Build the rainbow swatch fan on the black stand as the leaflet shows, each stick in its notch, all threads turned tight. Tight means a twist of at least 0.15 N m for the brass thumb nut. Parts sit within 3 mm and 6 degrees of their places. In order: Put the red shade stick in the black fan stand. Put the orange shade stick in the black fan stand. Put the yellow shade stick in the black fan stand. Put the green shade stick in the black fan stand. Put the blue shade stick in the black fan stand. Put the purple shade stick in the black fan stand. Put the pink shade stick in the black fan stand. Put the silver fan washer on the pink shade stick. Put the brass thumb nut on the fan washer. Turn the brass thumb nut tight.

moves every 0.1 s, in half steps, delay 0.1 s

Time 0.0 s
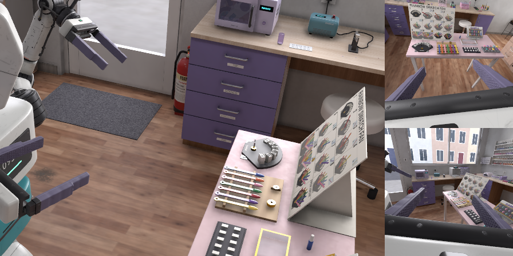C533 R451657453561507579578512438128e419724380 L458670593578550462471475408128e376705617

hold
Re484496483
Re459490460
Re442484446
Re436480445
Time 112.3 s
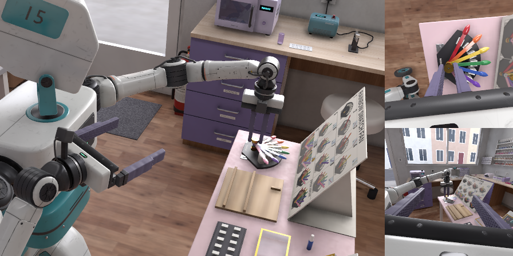C533 R487657478561507579578512439128e418707380 L575734600500600500595500470025e503684614

L500500500500606500500
L500500500500606500500
L500500500500606500500
L500500500500606500500
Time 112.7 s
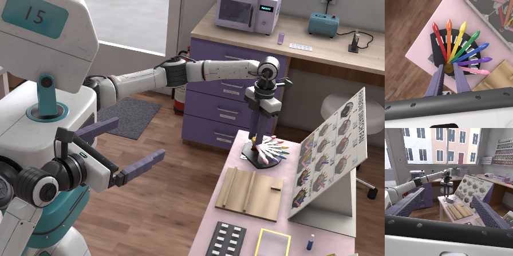C533 R487657478561507579578512439128e418707380 L575734600500600500546500411025e503684614

L501500498500606500500
L501500498500606500500e500488500
L501500498500608500500
L501500498502608501500
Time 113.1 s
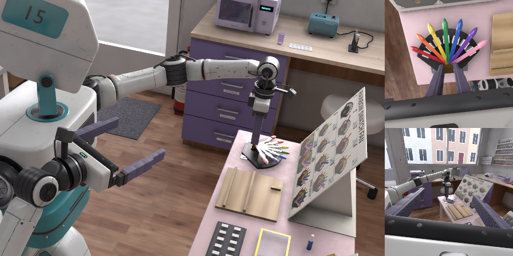C533 R487657478561507579578512439128e418707380 L575734600500600500469500405025e503683614

L501500498502606501500
L501500498500606500500
L501500498500606500500
L501498498500608500500
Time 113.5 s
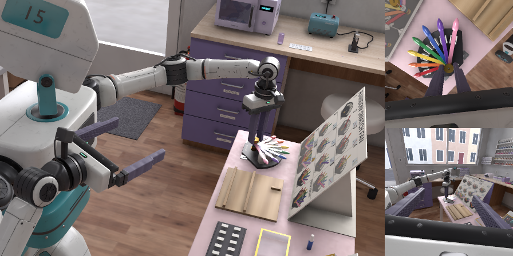C533 R487657478561507579578512439128e418707380 L575734600500600500410500456025e503682614

L501498498500608500500
L500500500500608500500
L499500502500582500500
L500500500500540500500
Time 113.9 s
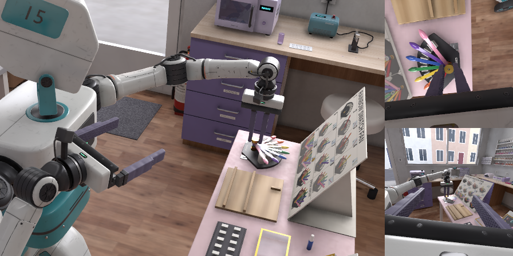C533 R487657478561507579578512439128e418707380 L575734600500600500405500531023e503682614

hold
L500500500500504500500
hold
hold
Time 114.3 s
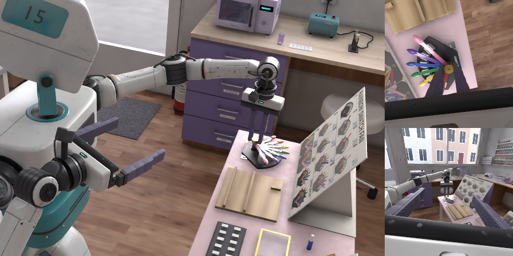C533 R487657478561507579578512439128e418707380 L575734600500600500409500540023e503682615

L500500500500526500500
L500500500500546500500
L500500500500536500500
hold
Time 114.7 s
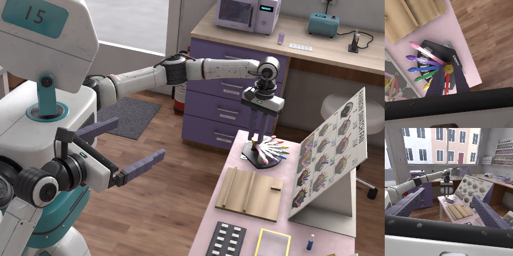C533 R487657478561507579578512439128e418707380 L575734600500600500418500557023e503682615

hold
L500500500500502500517
hold
hold
hold
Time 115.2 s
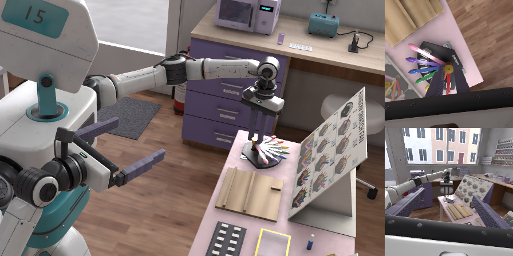C533 R487657478561507579578512439128e418707380 L575734600500600500420500559023e503682615

hold
hold
L500498500
L500484500
L499468502500500500540
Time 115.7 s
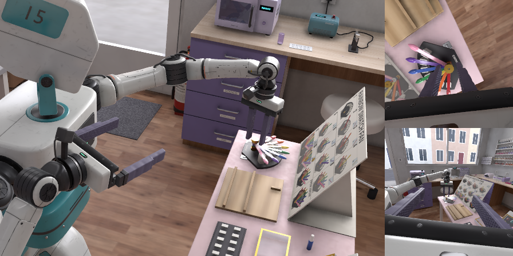C533 R487657478561507579578512439128e418707380 L575733600500600500420500560040e503682615

L489444504
L477426507
L459426511
L449436513e471476533
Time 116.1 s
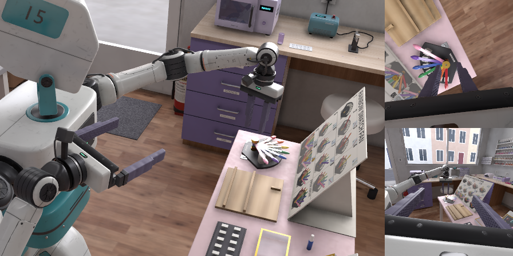C533 R487657478561507579578512439128e418707380 L572720601501600500420501560052e502678615

L451450514e472474531
L462462510e475476524
L474474508e481482516
L485484504e490486506
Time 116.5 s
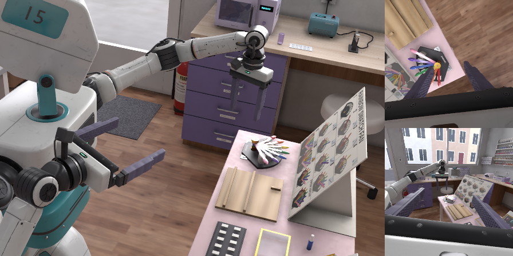C533 R487657478561507579578512439128e418707380 L562710604501600500420501560080e496673622

L493494501e496496503
L497498501
hold
hold
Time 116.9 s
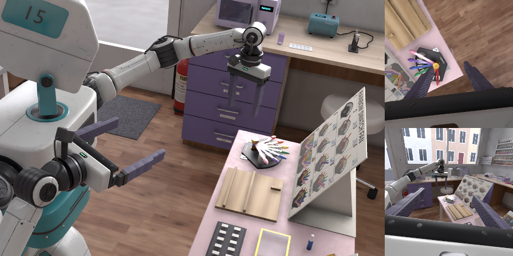C533 R487657478561507579578512439128e418707380 L561709604500600500420500560080e494671623

hold
hold
hold
hold
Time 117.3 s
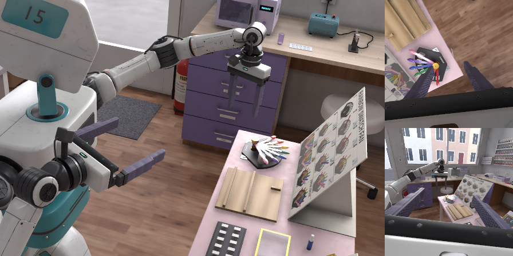C533 R487657478561507579578512439128e418707380 L561709604500600500420500560080e494672623

hold
hold
hold
hold
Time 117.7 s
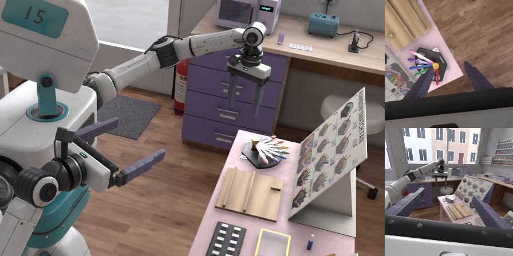C533 R487657478561507579578512439128e418707380 L561709604500600500420500560080e494672623

done
